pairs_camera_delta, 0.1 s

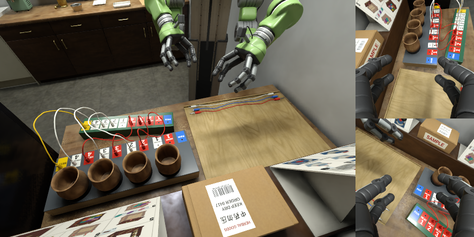R 18 -208 640, 38 92 0, -75 31 -58, 76, tips 18 -46 147, 18 46 147, -18 46 147, -18 -46 146. L 160 -125 560, -62 75 22, -37 -53 76, 76, tips 18 46 146, 18 -46 147, -18 -46 147, -18 45 147. Base. Camera 1544, -4 -66 -75

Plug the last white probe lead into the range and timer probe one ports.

R: position x=+6 y=-9 z=+1 rotation rx=-0.4 ry=-0.2 rz=+0.3 grip=-1 thumb thumb_x=+0 thumb_y=+0 thumb_z=-1 middle middle_x=+0 middle_y=+0 middle_z=+0 ring ring_x=+0 ring_y=+0 ring_z=+0 | L: position x=+7 y=-8 z=+1 rotation rx=-0.4 ry=-0.3 rz=+0.2 thumb thumb_x=+0 thumb_y=+0 thumb_z=+0 index index_x=+0 index_y=+0 index_z=+0 middle middle_x=+0 middle_y=+0 middle_z=+0 ring ring_x=+0 ring_y=+0 ring_z=-1 | base forward=-16 left=+1 turn_left=+4.9
